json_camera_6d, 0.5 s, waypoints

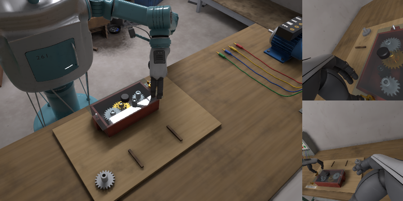R -426 -128 588, 60 -3 80, 54 75 -38, 96, tips 15 -12 123, 21 106 124, 4 106 125. L 13 -37 790, -3 67 74, -8 -74 67, 35, tips 12 -21 125, 24 -71 125, 6 -71 125. Camera 655, 3 -67 -74
{"right": {"position": [-0.426, -0.128, 0.588], "rotation": [0.589, -0.661, -0.465, 0.541, 0.750, -0.380], "gripper": 0.096, "thumb": [0.015, -0.012, 0.123], "index": [0.021, 0.106, 0.124], "middle": [0.004, 0.106, 0.125]}, "left": {"position": [0.013, -0.037, 0.790], "rotation": [-0.996, 0.041, -0.074, -0.079, -0.742, 0.665], "gripper": 0.035, "thumb": [0.012, -0.021, 0.125], "index": [0.024, -0.071, 0.125], "middle": [0.006, -0.071, 0.125]}}

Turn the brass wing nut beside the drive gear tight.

{"right": {"position": [-0.426, -0.127, 0.588], "rotation": [0.589, -0.660, -0.465, 0.541, 0.750, -0.380], "gripper": 0.096, "thumb": [0.015, -0.012, 0.123], "index": [0.021, 0.106, 0.124], "middle": [0.004, 0.106, 0.125]}, "left": {"position": [0.006, -0.030, 0.784], "rotation": [-0.985, 0.108, -0.133, -0.169, -0.734, 0.658], "gripper": 0.030, "thumb": [0.015, -0.027, 0.123], "index": [0.024, -0.071, 0.125], "middle": [0.006, -0.071, 0.126]}}
